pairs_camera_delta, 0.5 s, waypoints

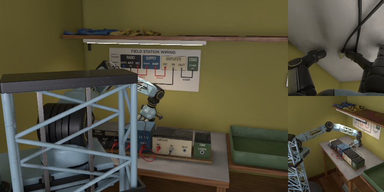R -2 218 1740, -28 88 39, -59 17 -79, 56, tips 0 -41 163, 30 125 156, 0 39 166, -30 125 157. Base. Camera 636, 1 -97 -24

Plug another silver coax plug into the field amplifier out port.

rotation rx=-0.2 ry=+0.0 rz=+0.1 thumb thumb_x=+0 thumb_y=+0 thumb_z=+0 index index_x=+0 index_y=+0 index_z=+0 middle middle_x=+0 middle_y=+0 middle_z=+0 ring ring_x=+0 ring_y=+1 ring_z=-1 | base forward=+0 left=+0 turn_left=+0.0
